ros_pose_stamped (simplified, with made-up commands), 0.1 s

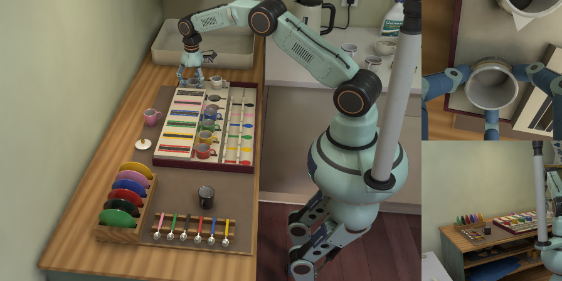R 563 -325 59, -1 0 -100, 26 97 -1, 51, tips 0 -34 146, 29 16 147, -29 17 146. Base. Camera 315 1126 940, 9 -77 -63, -99 -12 0
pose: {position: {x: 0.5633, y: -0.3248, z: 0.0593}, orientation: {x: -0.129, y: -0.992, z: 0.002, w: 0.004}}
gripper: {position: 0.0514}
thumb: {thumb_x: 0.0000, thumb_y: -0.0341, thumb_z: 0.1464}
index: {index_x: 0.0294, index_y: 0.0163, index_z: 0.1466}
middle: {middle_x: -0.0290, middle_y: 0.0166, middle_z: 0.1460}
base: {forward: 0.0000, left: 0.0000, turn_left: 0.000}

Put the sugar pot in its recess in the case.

pose: {position: {x: 0.5633, y: -0.3247, z: 0.0604}, orientation: {x: -0.129, y: -0.992, z: 0.003, w: 0.004}}
gripper: {position: 0.0562}
thumb: {thumb_x: 0.0000, thumb_y: -0.0373, thumb_z: 0.1464}
index: {index_x: 0.0325, index_y: 0.0184, index_z: 0.1466}
middle: {middle_x: -0.0312, middle_y: 0.0187, middle_z: 0.1460}
base: {forward: -0.0001, left: 0.0000, turn_left: 0.000}
